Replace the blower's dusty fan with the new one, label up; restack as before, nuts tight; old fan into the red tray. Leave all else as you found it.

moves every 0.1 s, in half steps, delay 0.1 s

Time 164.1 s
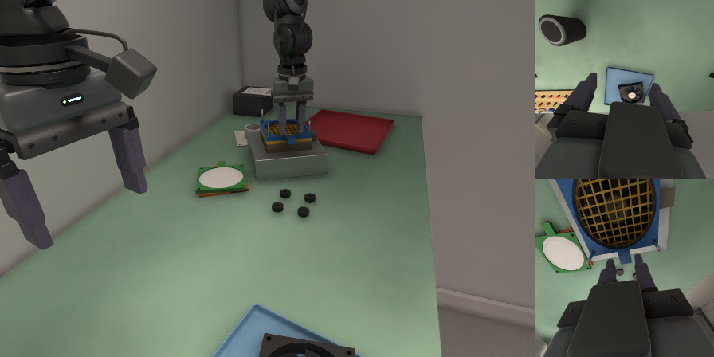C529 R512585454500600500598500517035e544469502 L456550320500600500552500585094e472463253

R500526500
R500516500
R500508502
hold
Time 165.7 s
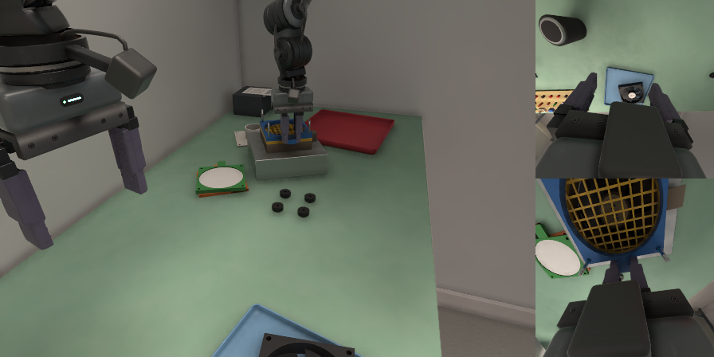C529 R512589454500600499598500517021e544471502 L456550320500600500552500585094e472463253

R500460500
R500452500
R498448500
R495450497
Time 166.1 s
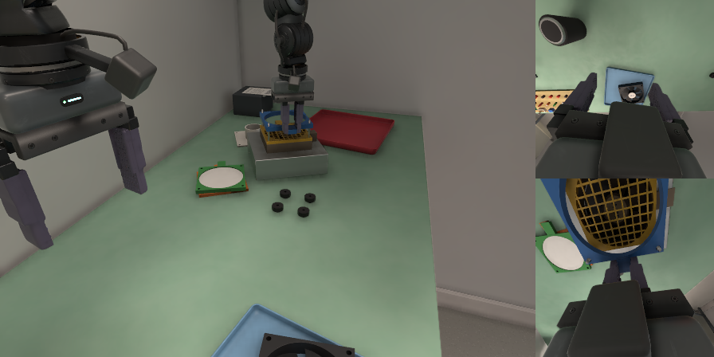C529 R512580454499600500598501517021e545465504 L456550320500600500552500585094e473463253

R470464478500498498500
R438478457
R418490444502498500500
R414498441502496501500e416502440
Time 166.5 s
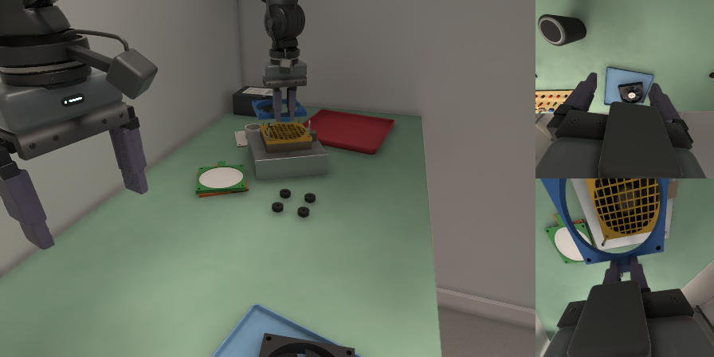C529 R503573448500600499598500518021e534462497 L456550320500600500552500585094e472463253

R413502439e423506436
R414506441500498500500e431510434
R418526444500498500500
R428548449
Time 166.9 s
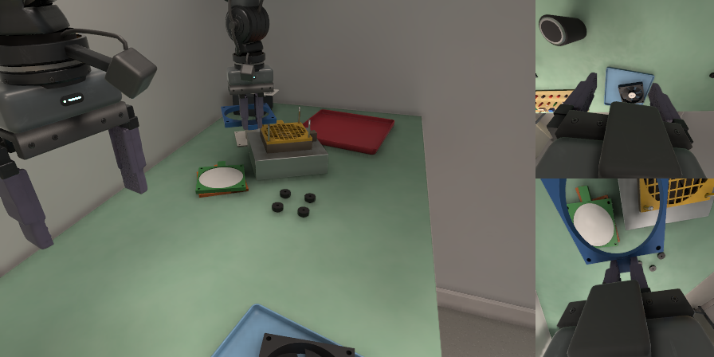C529 R483575434500600500598500521021e518466482 L456551320500600500552500585094e472463253

R446572462499496502500
R461592474
R478600485500498500500
R488596493
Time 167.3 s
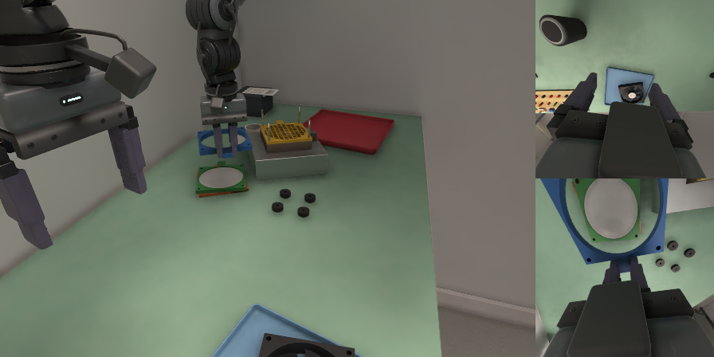C529 R472595426501600499597499523021e512479468 L456550320500600500552500585094e472463253

R496576499500498502500
R500556502
R500536500
R500522502
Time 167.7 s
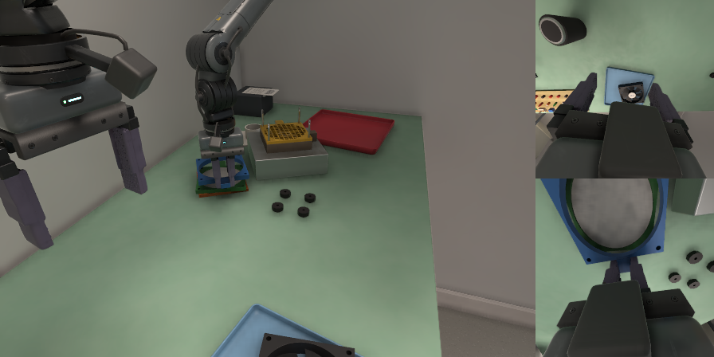C529 R472607426500600500597500523021e512488463 L456550321500600500552500585094e472463253

hold
R500502500
hold
hold
R500500500500500500514
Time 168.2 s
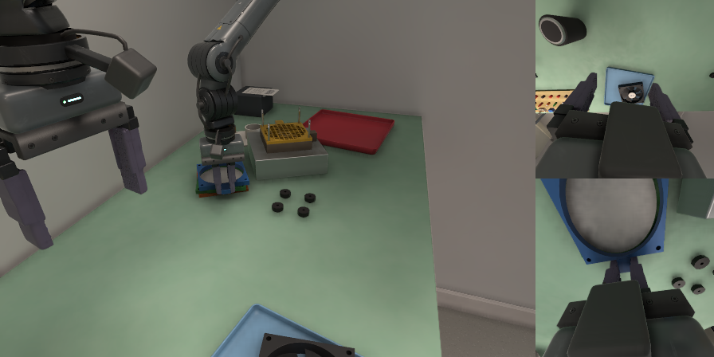C529 R471609426500600500597500523021e512489462 L456550321500600500552500585094e472463253

hold
hold
hold
hold
hold
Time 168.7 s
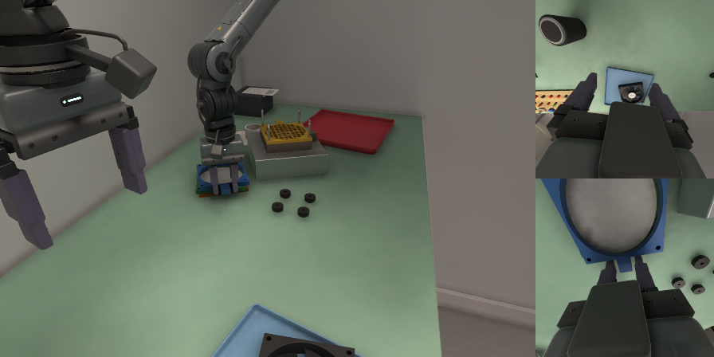C529 R471609426500600500597500523035e512489462 L456550321500600500552500585094e472464253

R500482500
R503462503500508500500
R509442520500538500500
R520430540500570498500
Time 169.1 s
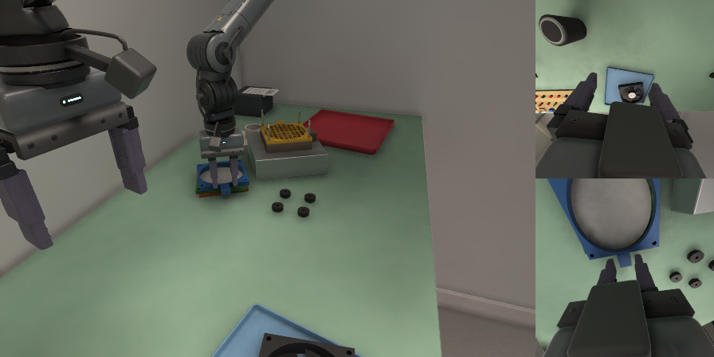C529 R472602427500600500599500511035e513485468 L456550320500600500552500585094e473464253

R531428560500588500500
R538434573500596500500
R542438578500598498500
R542438580500598498500
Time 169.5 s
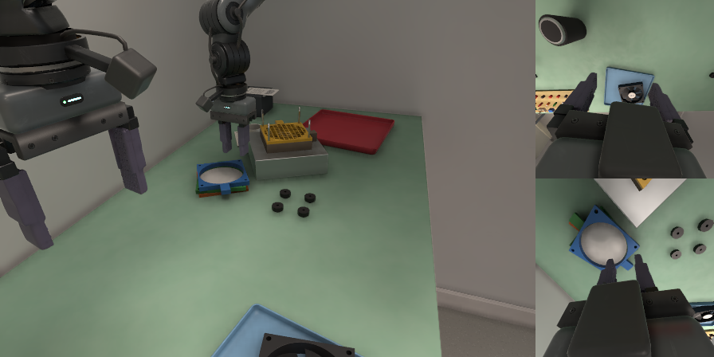C529 R481584445500600500577500436035e526479487 L456550321500600500552500585094e473464253

R542440580500596498500
R542442580500598498500
R542442580500598500500
R542446582500596500500e577472547
